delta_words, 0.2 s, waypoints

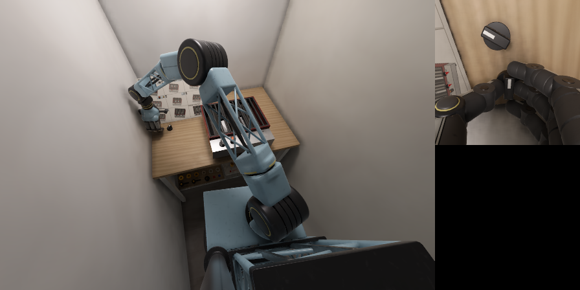R -397 750 619, -3 100 -2, 3 -2 -100, 10, tips 0 -16 175, 30 8 176, 0 17 179, -30 9 176. Base. Camera 794, 0 84 54, 100 0 0

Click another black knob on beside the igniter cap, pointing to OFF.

R right 7 up 46 near 1 cw 5 close 10t500509496i500500500m500488496r500499500 B500500500
